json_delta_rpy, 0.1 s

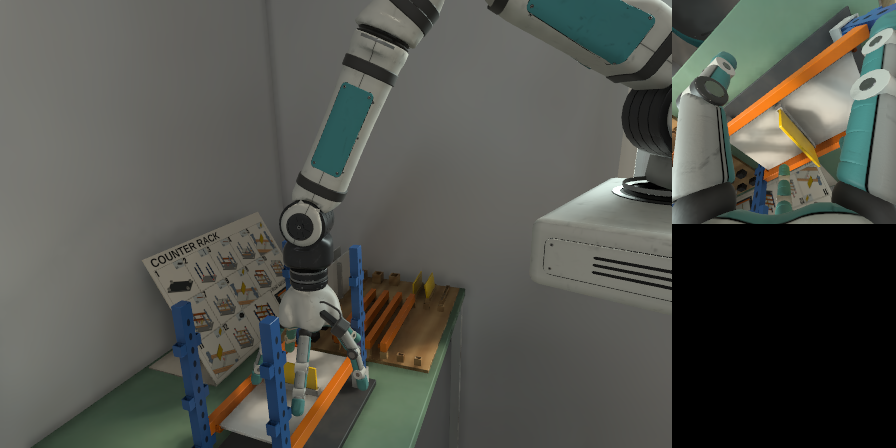R 464 308 954, 1 5 -100, 94 35 2, 158, tips 0 -89 147, 112 -37 130, 52 72 147, -52 72 147, -108 -35 133. Base. Camera -13 699 1368, 69 -67 -26, -71 -71 -5

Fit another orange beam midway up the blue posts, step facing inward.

{"arm": {"position": {"x": -0.2, "y": 0.2, "z": 7.2}, "grip": 0.94, "thumb": {"thumb_x": 0.0, "thumb_y": 5.9, "thumb_z": -0.3}, "middle": {"middle_x": -2.0, "middle_y": -2.7, "middle_z": 0.0}, "ring": {"ring_x": 2.0, "ring_y": -2.9, "ring_z": 0.2}}}
